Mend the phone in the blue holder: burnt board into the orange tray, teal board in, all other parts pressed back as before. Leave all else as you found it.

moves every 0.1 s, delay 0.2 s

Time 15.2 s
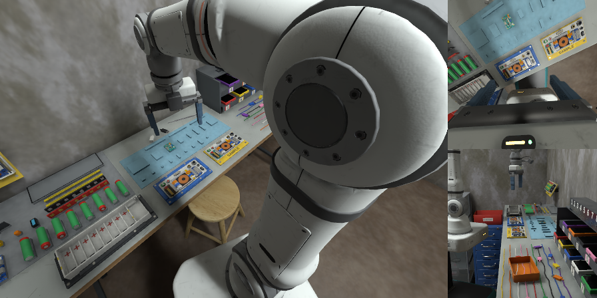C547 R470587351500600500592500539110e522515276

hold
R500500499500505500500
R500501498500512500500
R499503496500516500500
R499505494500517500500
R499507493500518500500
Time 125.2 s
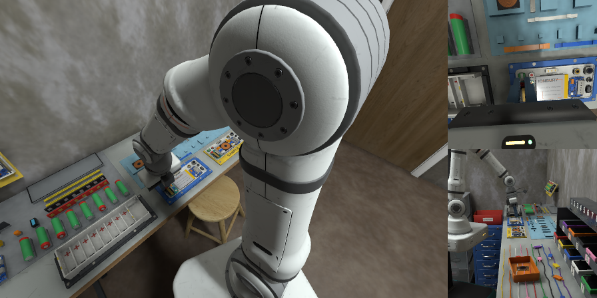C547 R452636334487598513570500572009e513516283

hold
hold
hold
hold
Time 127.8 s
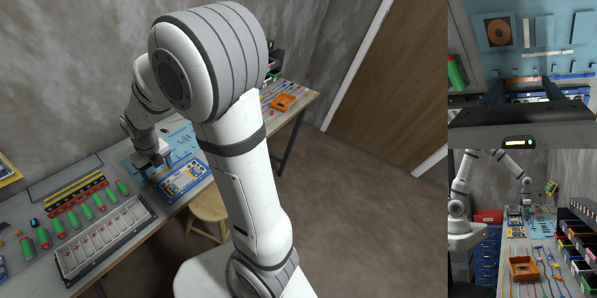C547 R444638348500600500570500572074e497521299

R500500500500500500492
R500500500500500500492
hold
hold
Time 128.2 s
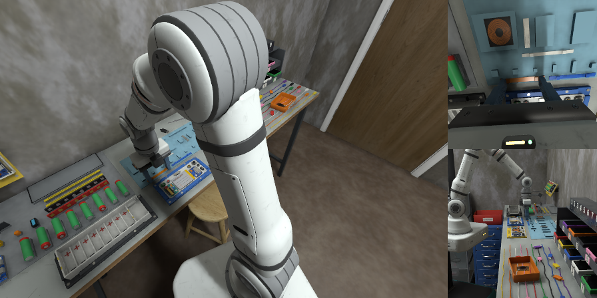C547 R444638348500600500570500572064e497521299

R500500500500500500492
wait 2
R500493500
R501486500
R509483498
R519485495
R530489493
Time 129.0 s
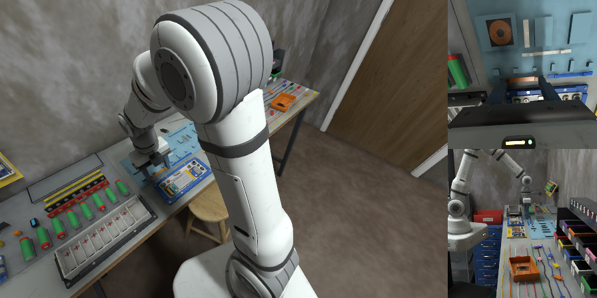C547 R444636348500600500570500572064e498521298

R537493491
R536498491
R530503492
R520506495
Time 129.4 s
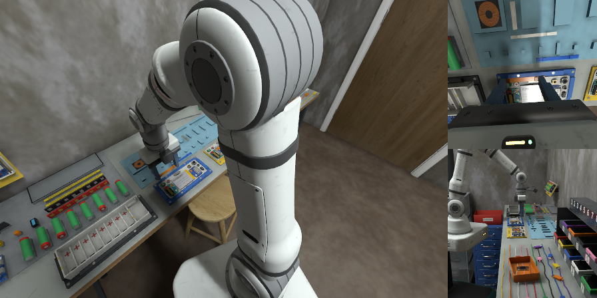C547 R456631345500600500570500572064e508517291

R512507497
R505506499
R501504500
R500502500
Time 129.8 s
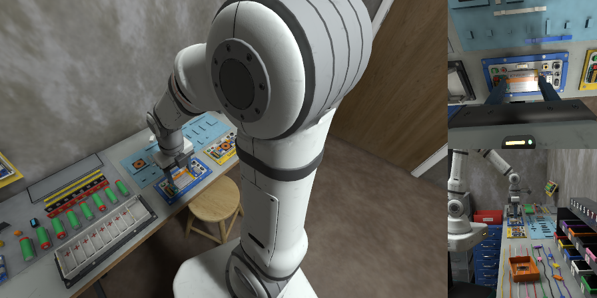C547 R465633342500600500570500572064e512516288

hold
hold
hold
R500502500
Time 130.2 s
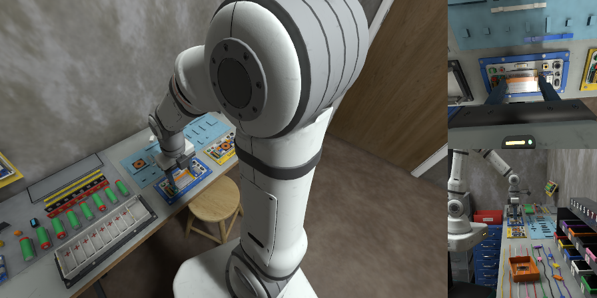C547 R465634342500600500570500572064e512517288

R500505500
R500508500
R500510500
R500511500
R500515500
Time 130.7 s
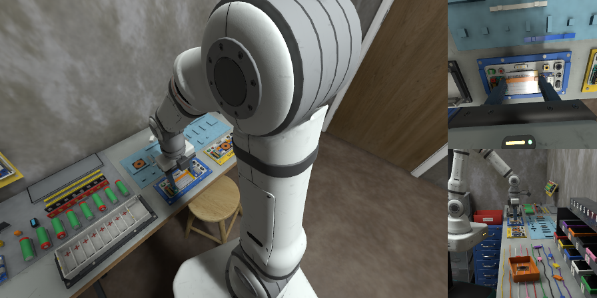C547 R465636342500600500570500572064e511517289

hold
hold
R500510500
R500504500
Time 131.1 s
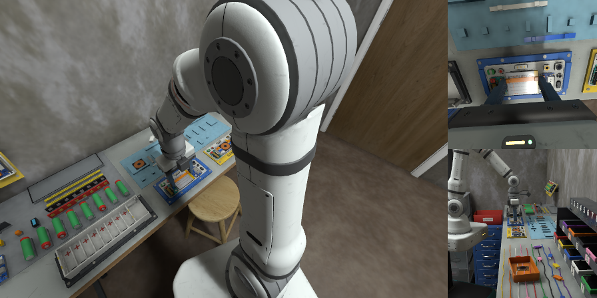C547 R465636343499600501570500572064e510517290

R500502500
R500500500
hold
hold
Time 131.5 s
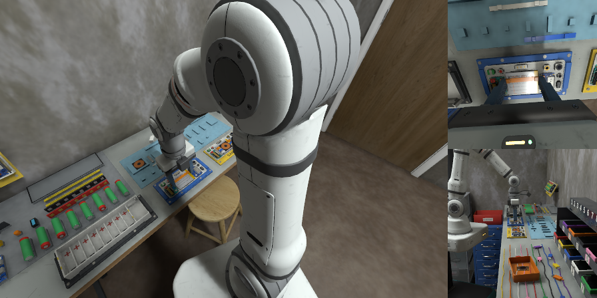C547 R465636342500600500570500572064e511517289

R500500500500500500510
R500500500500500500506
hold
hold
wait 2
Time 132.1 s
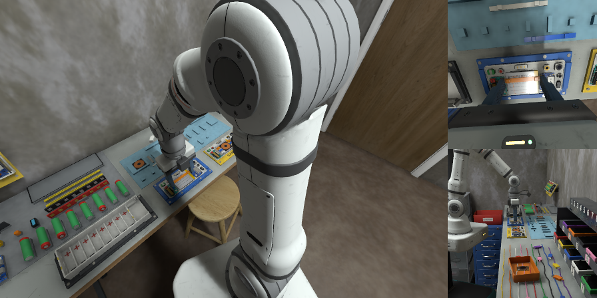C547 R465636342500600500570500572070e511517289

R500494500500500500507
R500489501
R499488509
R497491520
R495495533
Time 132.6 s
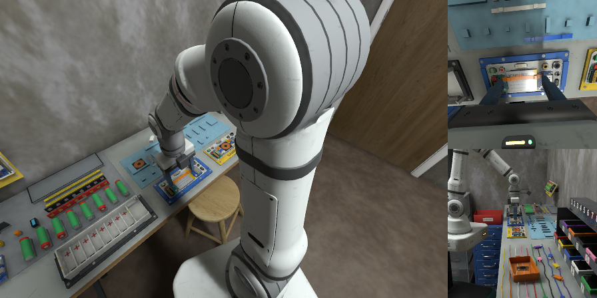C547 R465633343500600500570500572077e512516288

R494497540
R494501539
R496505532
R497509521
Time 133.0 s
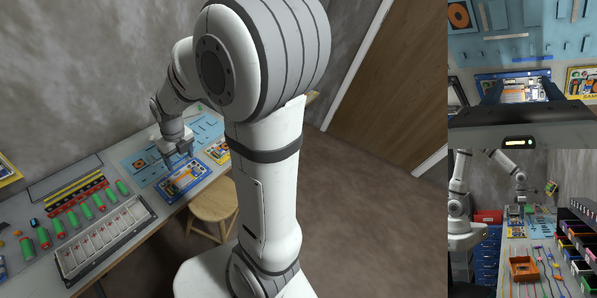C547 R463631357500600500570500572077e508518295

R498511513
R499512506
R500513502
R500510500
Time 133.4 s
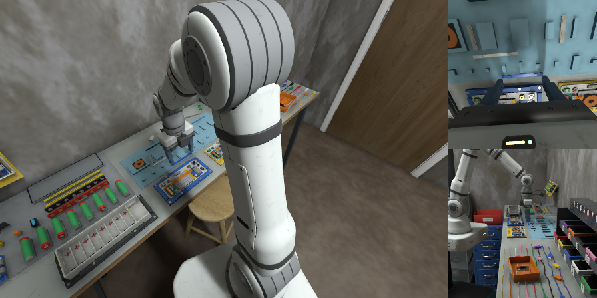C547 R462635365500600500570500572077e504521303

R500506499
hold
hold
hold
